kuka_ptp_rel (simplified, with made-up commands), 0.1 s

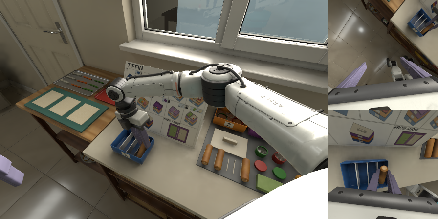R joints 81 9 -101 61 93 -90 110, 492 -97 59, -22 -16 -96, -82 -51 27, 26. L joints -29 130 41 121 -58 77 -129, 362 251 295, 0 0 -100, 0 -100 0, 128. Torso joints 391. Base. Head -24 44. Camera 145 -33 584, 66 -29 -70, -41 -91 0

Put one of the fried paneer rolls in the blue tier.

R: GRIP(36.8)
